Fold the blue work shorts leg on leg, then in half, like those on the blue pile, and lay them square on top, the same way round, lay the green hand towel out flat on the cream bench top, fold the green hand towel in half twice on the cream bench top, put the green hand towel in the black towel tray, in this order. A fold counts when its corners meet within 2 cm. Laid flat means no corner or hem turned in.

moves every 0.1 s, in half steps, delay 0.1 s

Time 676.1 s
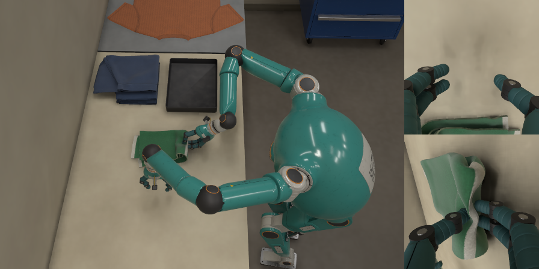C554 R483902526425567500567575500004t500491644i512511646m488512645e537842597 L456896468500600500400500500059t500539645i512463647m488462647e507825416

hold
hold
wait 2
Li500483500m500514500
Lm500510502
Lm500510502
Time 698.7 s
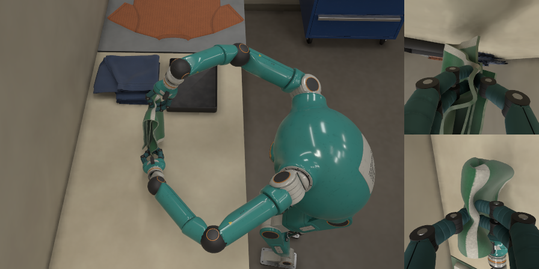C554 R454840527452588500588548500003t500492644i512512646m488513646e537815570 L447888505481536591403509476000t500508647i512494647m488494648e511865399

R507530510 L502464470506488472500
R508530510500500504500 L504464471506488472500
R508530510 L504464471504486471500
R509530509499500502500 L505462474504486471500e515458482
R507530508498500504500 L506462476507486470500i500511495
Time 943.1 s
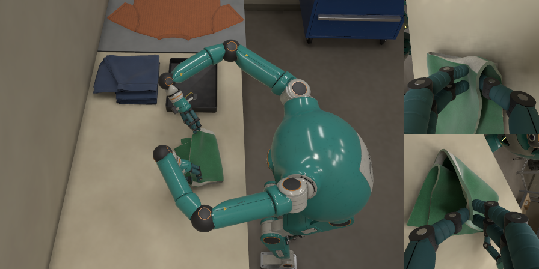C554 R493883531547572449549431447000t500490645i512507648m488507649e531833594 L492902481550587507414550489005t500511645i512488646m488490647e503855414

Lt500496500i500504500m500505500
Lt500495500i500505500m500506499
Lt500494500i500505500m500507499
Lt500498499i500506499m500508498
Li500507499m500504498
Lt500496498i500506499m500505498
Lt500491497i500505498m500507497
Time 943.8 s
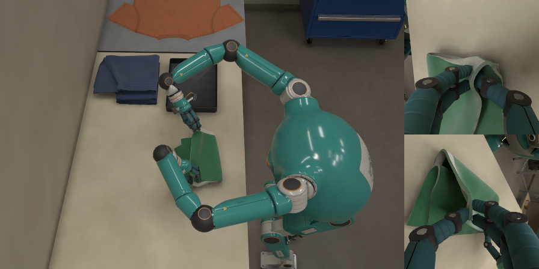C554 R493883531547572449549431447000t500490645i512507648m488507649e531833594 L493902481550587507414550489000t500510647i512494648m488493648e503855414

Lt500487495i500506496m500509496
Lt500486494i500508495m500511495
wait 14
R496504498
R493506497 L499500497
R489510495 L501500494
R487514494502500501500 L501498492
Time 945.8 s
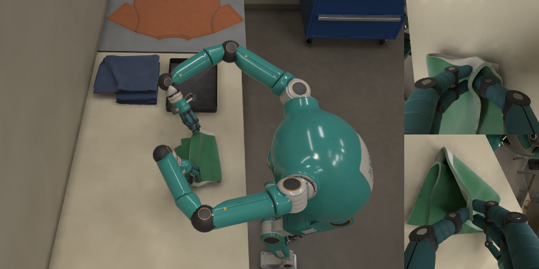C554 R491884530547572449549431447000t500490645i512507648m488507649e530833594 L492902481550587507414550488000t500509647i512493647m488493648e503855414

R484520493501500503500 L501498492
R480522491501500503500 L501498492
R479522493 L501500492
R480522491504500502500 L501500492
R480522491 L501500492
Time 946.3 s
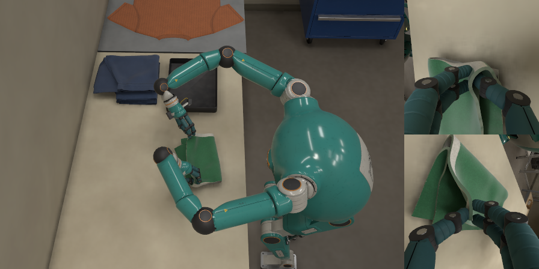C554 R486889528546573450550432446000t500490645i512507648m488507649e527836589 L493902478550587507414550488000t500509647i512493647m488493648e503855412

R480522491501500503500 L502500490
R480524491 L502500490
R480524491 L501500492
R482524492 L501500492
R481522494 L501500492
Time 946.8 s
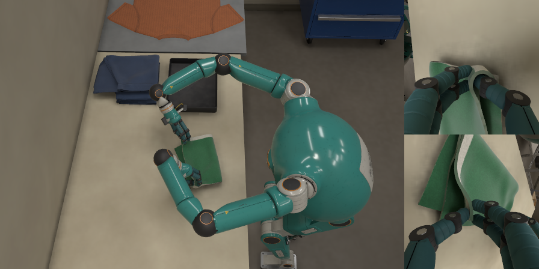C554 R481895526545574451551433446000t500490645i512507648m488507649e523841583 L493902476549587507414550488000t500509647i512493647m488493648e504855409

R480522491 L501500492
R482524492 L501502492
R484522493 L501502494
R485516493 L500500496e502492495
R489512495 L500500496
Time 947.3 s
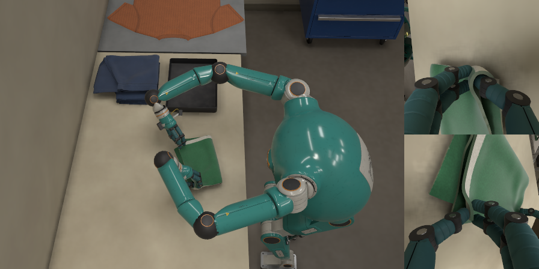C554 R476902524545574451551433446000t500490645i512507648m488507649e520847576 L494902474550587507414550488000t500509647i512493647m488493648e505855407

R493510497 L502500496
L501502498
hold
hold
hold
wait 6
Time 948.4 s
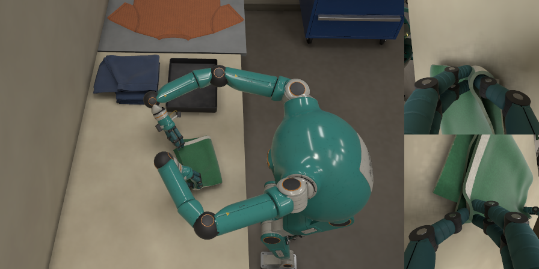C554 R474903523545574451551433445000t500490645i512507648m488507649e519849573 L494902473550587507414550488000t500509647i512493647m488493648e505854407

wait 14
R497502501
R496502500
R495502498
R495500498
hold
R498500499
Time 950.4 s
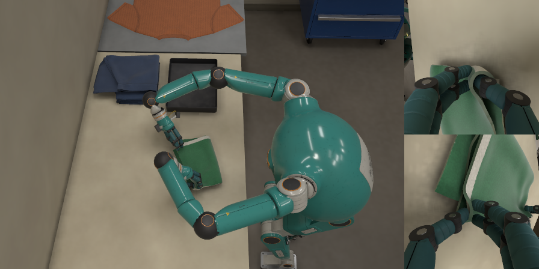C554 R473904523545574451551433446000t500490645i512507648m488507649e518850571 L494902473550587507414550488000t500509647i512493647m488493648e505854407

hold
hold
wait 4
R502498501502502501500
R502498501504506502500t500511495i500491495m500488494
R501496503505508504500t500496498i500506498m500505497
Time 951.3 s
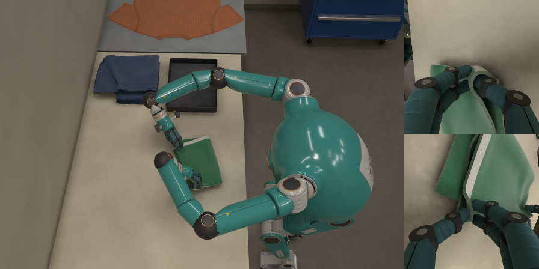C554 R473904523545575451551433445000t500490645i512507648m488507649e518849572 L494902473550587507414550488000t500509647i512493647m488493648e505854407

R501494503508508506500t500482500i500520499m500518498
R501494503510510507500t500478500i500522499m500519498
R502494501511512509500t500481501i500520500m500522500
R502496501511514509500t500491500i500510500m500513500
R502498501512514508500m500507500
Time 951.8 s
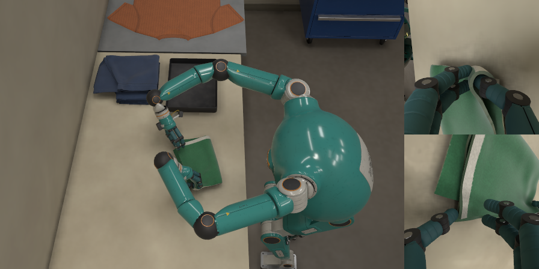C554 R473902523536581453549441435037t500471645i512527646m488524646e521843578 L494902473550587507414550488000t500509647i512493647m488493648e505854407

R502500501512514508500
R503500499514514508500
R503500499512514508500
R503500497512514508500
R504504500513514506500e510470502
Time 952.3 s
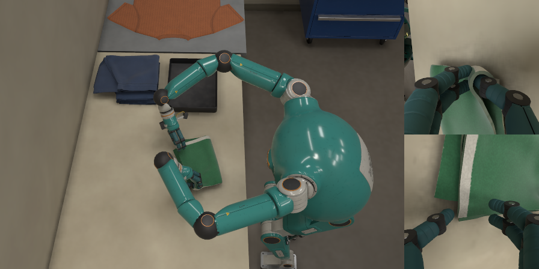C554 R474902523523588459543453423045t500468645i512530646m488531647e524835583 L494902473550587507414550488000t500509647i512493647m488493648e505854407

R503506497513514506500
R503508497511512505500
R503510497509510504500
R503510499507508503500
R503508499505506502500
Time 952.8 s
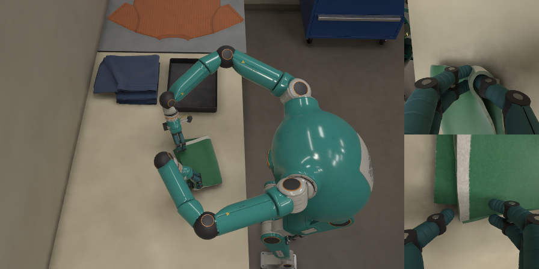C554 R475904523514593467535464413045t500468645i512530646m488531647e526829582 L494902473550587507414550488000t500509647i512493647m488493648e505854407

R501504498
hold
hold
R501502498502500501500
R500504496
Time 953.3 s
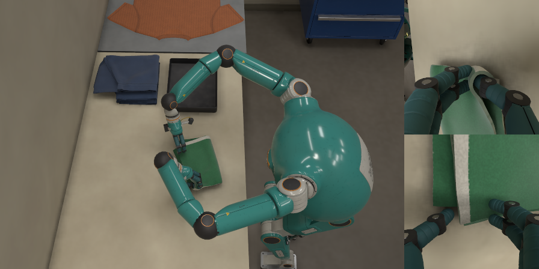C554 R475906523512594469533467412045t500468645i512530646m488531647e526828582 L494902473550587507414550488000t500509647i512493647m488493648e505854407

R500504491
R499504487t500500501
R502504486496500498500
R500502489490500498500
R500502496485500495500
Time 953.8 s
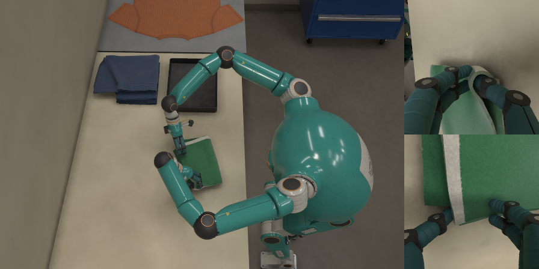C554 R475906520512594469533467412044t500469645i512530646m488531647e525828581 L494902473549587507414550488000t500509647i512493647m488493648e505854407

R501500498481500494500
R500498500478500490500
R500496500478500490500
R499494502479500493500
R499494502479500493500t500499500
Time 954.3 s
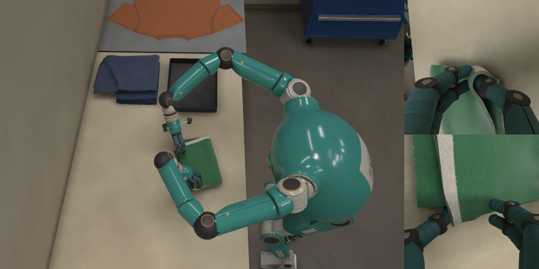C554 R475904519518586452530449419044t500469646i512530646m488531647e525834585 L494902473550587507414550488000t500509647i512493647m488493648e505854407

R500492500477500492500
R500494500479500493500
R499494502480500491500
R498494499480500491500
R501494498481500494500
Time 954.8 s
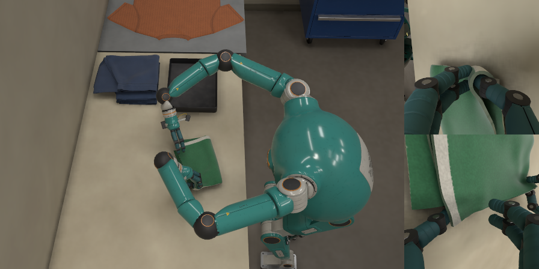C554 R475902519524573437526432431045t500468646i512530646m488531647e526842589 L494902473549587507414550488000t500509647i512493647m488493648e505854407

R501494498485500495500
R500496500489500495500
R499496497493500497500
R501500498496500498500
hold
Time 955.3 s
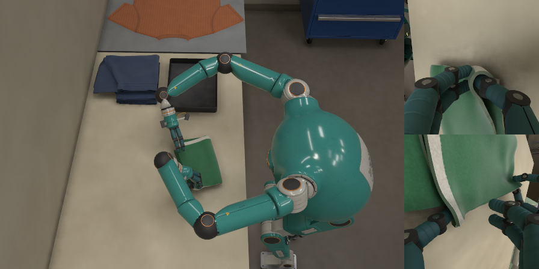C554 R475901519527565429523424439045t500468646i512530646m488531647e525846590 L494902473550587507414550488000t500509647i512493647m488493648e505854407

hold
hold
R500500500504500502500
R501502498507500503500
R502502496513500506500
R502504496517500506500
